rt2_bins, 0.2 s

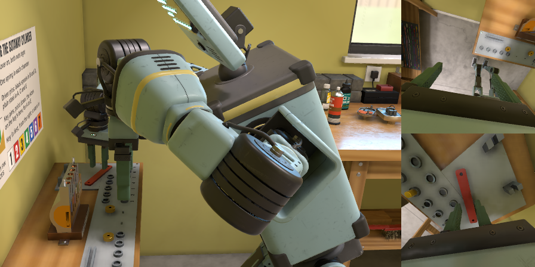R 468 -261 41, 0 0 -100, 93 -38 0, 30. L 352 307 267, 1 0 -100, 0 -100 0, 110. Base. Camera 310 1020 608, -12 -93 -34, -99 11 4

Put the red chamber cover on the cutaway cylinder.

0 129 128 116 129 129 128 185 128 128 128 128 128 128 0 128 128 128
